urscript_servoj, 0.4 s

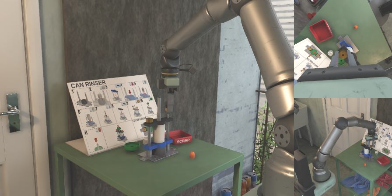R joints 25 29 16 92 -9 60 -63, 568 -128 176, 0 0 -100, -83 56 0, 25. Torso joints 532. Camera -201 701 450, 72 -67 -20, -68 -73 1
servoj([0.4444, 0.5087, 0.2836, 1.6072, -0.1582, 1.0487, -1.0959])
rq_move(196)
set_torso([0.532])

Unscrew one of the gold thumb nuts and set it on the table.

servoj([0.4990, 0.4633, 0.2068, 1.7229, -0.1125, 0.9671, -0.9442])
rq_move(255)
